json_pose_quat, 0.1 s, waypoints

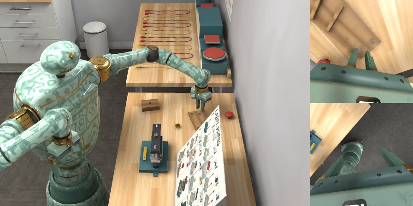R 359 -278 1143, 0 0 -100, 0 -100 0, 110. L 455 596 853, 1 0 -100, -97 23 -1, 23. Base. Camera 1171 -887 2147, -45 65 -61, 84 55 -3
{"right": {"position": [0.359, -0.278, 1.143], "rotation": [0.000, -1.000, 0.000, 0.000], "gripper": 0.110}, "left": {"position": [0.455, 0.596, 0.853], "rotation": [0.002, -0.619, 0.786, -0.004], "gripper": 0.023}, "base": [0.000, 0.000, 0.000]}

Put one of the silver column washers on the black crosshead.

{"right": {"position": [0.360, -0.278, 1.143]}, "left": {"position": [0.455, 0.596, 0.821], "rotation": [0.002, -0.616, 0.788, -0.004]}, "base": [0.000, 0.000, 0.001]}
